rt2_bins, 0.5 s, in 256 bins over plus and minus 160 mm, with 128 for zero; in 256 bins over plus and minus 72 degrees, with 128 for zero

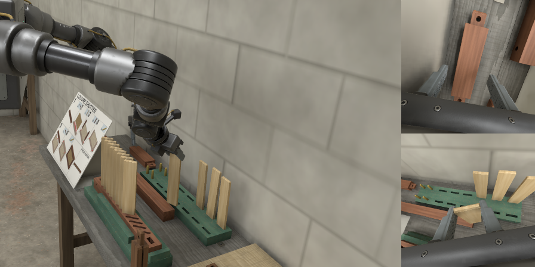R 575 -115 264, 58 42 -70, 59 -80 1, 41. L 583 417 87, 3 -17 -98, -97 -23 1, 72. Base. Camera 214 -1238 790, 34 87 -35, 94 -33 10

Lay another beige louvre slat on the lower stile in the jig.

0 56 79 138 128 129 159 186 128 128 128 128 128 128 88 128 128 128
